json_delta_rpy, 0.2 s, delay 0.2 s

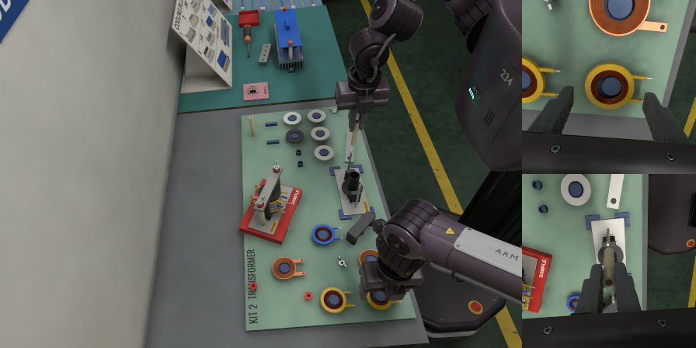R 384 -52 1001, 0 0 -100, -100 -1 0, 12. L 381 306 838, 0 0 -100, -100 -1 0, 72. Base. Camera 587 587 1659, 4 -61 -79, -100 4 -9

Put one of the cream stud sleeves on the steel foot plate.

{"right": {"position": {"x": 0.5, "y": -0.5, "z": 0.2}, "grip": 0.06}, "left": {"position": {"x": 0.0, "y": -1.1, "z": 0.1}}}
